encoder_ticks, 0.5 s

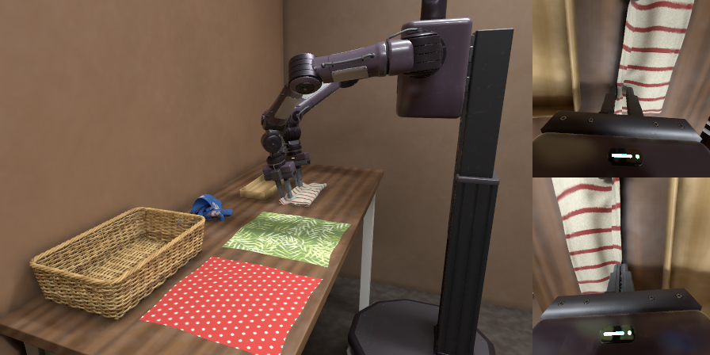R joints 80 12 -117 61 -60 20 54, 499 -69 19, -21 14 -97, 98 0 -22, 2. L joints 84 11 -125 64 -54 24 59, 499 76 20, -21 -13 -97, -98 -1 21, 18. Torso joints 778. Base. Camera 28 1334 489, 38 -88 -29, -92 -39 -3
2959,2182,712,2741,1361,2272,2660,2,3003,2176,625,2772,1429,2321,2714,18,778,0,0,2048

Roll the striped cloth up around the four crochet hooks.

2966,2189,717,2754,1358,2266,2665,18,3009,2184,630,2784,1430,2316,2716,21,778,0,0,2048
